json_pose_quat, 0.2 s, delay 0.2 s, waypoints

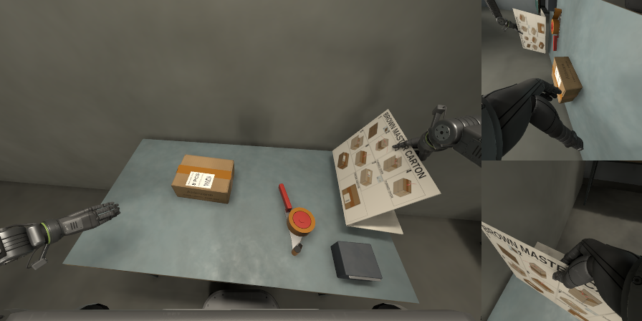R 577 -566 315, 58 37 -73, -8 -86 -50, 0, tips 13 32 104, 18 41 105, 3 41 103, -10 40 102, -23 39 91. L 377 471 198, 69 15 -71, -21 98 0, 81, tips 13 10 103, 18 -89 104, 3 -89 105, -10 -90 103, -23 -88 85. Base. Head 0 50. Camera 130 0 778, 64 0 -77, 0 -100 0
{"right": {"position": [0.577, -0.566, 0.315], "rotation": [0.235, -0.922, 0.113, -0.285], "gripper": 0.000, "thumb": [0.013, 0.032, 0.104], "index": [0.018, 0.041, 0.105], "middle": [0.003, 0.041, 0.103], "ring": [-0.010, 0.040, 0.102], "little": [-0.023, 0.039, 0.091]}, "left": {"position": [0.377, 0.471, 0.198], "rotation": [0.379, -0.099, 0.919, 0.040], "gripper": 0.081, "thumb": [0.013, 0.010, 0.103], "index": [0.018, -0.089, 0.104], "middle": [0.003, -0.089, 0.105], "ring": [-0.010, -0.090, 0.103], "little": [-0.023, -0.088, 0.085]}, "base": [0.000, 0.000, 0.000], "head": [-0.001, 0.871]}

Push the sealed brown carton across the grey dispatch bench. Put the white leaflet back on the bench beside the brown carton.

{"right": {"position": [0.577, -0.566, 0.366], "rotation": [0.238, -0.923, 0.107, -0.285], "thumb": [0.019, 0.067, 0.082], "index": [0.015, 0.019, 0.093], "middle": [0.004, 0.035, 0.100], "ring": [-0.009, 0.035, 0.100], "little": [-0.023, 0.039, 0.092]}, "left": {"position": [0.355, 0.529, 0.221], "rotation": [0.376, -0.146, 0.913, 0.058], "thumb": [0.011, 0.010, 0.103], "middle": [0.004, -0.089, 0.106], "ring": [-0.011, -0.089, 0.103], "little": [-0.023, -0.088, 0.086]}}
